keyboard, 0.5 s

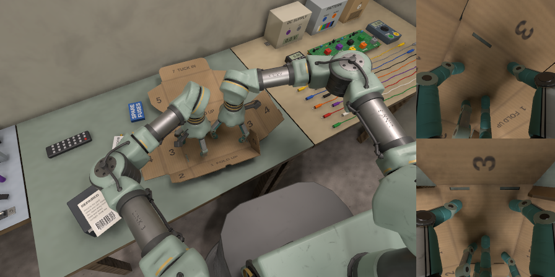R 81 741 484, 0 100 0, -16 0 -99, 88, tips 0 -52 147, 45 26 147, -45 26 147. L -34 747 441, 0 100 1, -100 0 8, 80, tips 0 49 147, 42 -24 145, -41 -24 146. Base. Camera 763, 1 85 52, 100 -1 0

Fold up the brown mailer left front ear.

R> f8 middle -1 -1 1 L> r2 z7
